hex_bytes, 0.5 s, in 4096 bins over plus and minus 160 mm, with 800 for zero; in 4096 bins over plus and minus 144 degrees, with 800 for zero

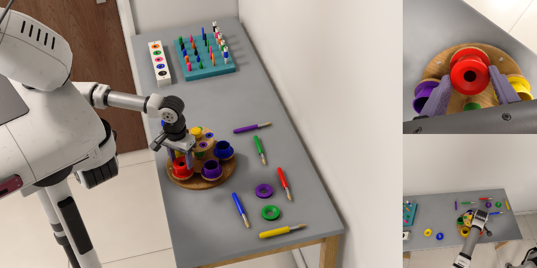R -185 1253 1261, 1 100 1, -84 0 55, 56. Base. Camera 1334, -6 67 74, 100 10 0

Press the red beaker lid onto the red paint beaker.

80080880A8008008005B7800800800
